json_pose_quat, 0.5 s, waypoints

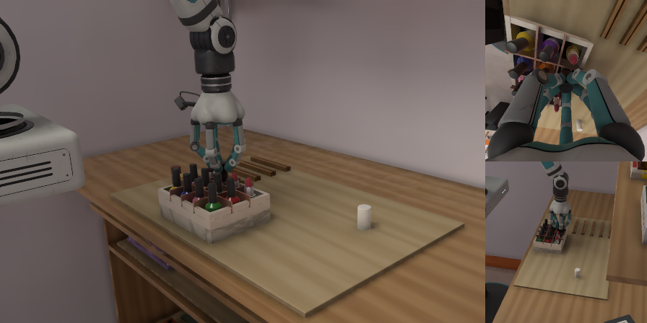R 492 62 970, 0 0 -100, 81 -59 0, 17, tips 0 -16 146, 15 -5 146, 9 14 146, -10 14 146, -16 -5 146. Base. Camera -30 -738 1270, 56 78 -30, 80 -59 -5
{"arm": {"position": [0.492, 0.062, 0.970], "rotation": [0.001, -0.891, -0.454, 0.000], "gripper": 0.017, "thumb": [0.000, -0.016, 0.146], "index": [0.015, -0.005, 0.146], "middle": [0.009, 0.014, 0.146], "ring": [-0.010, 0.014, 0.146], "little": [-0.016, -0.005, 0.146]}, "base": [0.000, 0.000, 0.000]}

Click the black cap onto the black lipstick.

{"arm": {"position": [0.492, 0.062, 0.966], "rotation": [-0.001, -0.894, -0.448, 0.001], "gripper": 0.002, "thumb": [0.000, 0.003, 0.134], "index": [-0.010, 0.006, 0.127], "middle": [-0.007, -0.012, 0.125], "ring": [0.005, -0.011, 0.126], "little": [0.009, 0.007, 0.128]}}
